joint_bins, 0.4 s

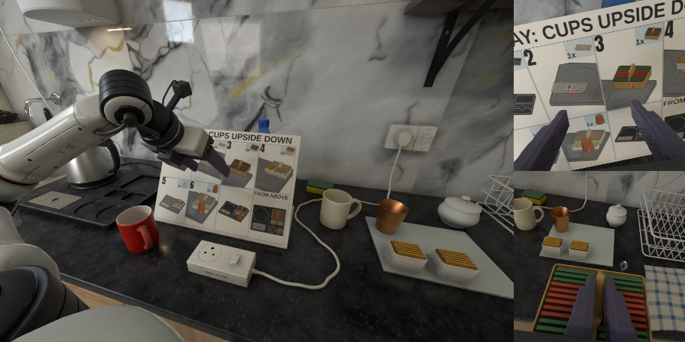R joints 117 74 -77 126 -83 72 29, 462 -214 255, 67 38 -64, 49 -87 0, 12. L joints 97 104 -58 136 -100 94 53, 367 478 191, 62 31 -72, 44 -90 -1, 86. Torso joints 244. Base. Head 45 26. Camera 134 65 404, 63 64 -43, 71 -70 0

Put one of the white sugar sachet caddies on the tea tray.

128 128 128 128 128 128 128 0 124 63 128 128 120 148 162 171 128 128 128 128 128 128
